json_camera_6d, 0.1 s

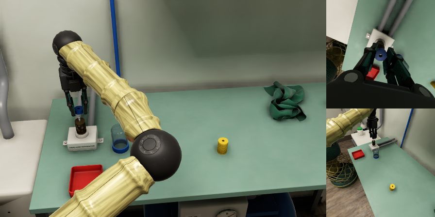R -284 -6 1259, 0 79 61, 96 -17 22, 26. Camera 1824, 0 -79 -61
{"arm": {"position": [-0.284, -0.006, 1.259], "rotation": [-0.275, -0.584, 0.764, 0.961, -0.166, 0.219], "gripper": 0.026}}

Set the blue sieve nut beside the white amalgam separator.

{"arm": {"position": [-0.265, -0.025, 1.261], "rotation": [-0.121, -0.601, 0.790, 0.993, -0.079, 0.093], "gripper": 0.000}}
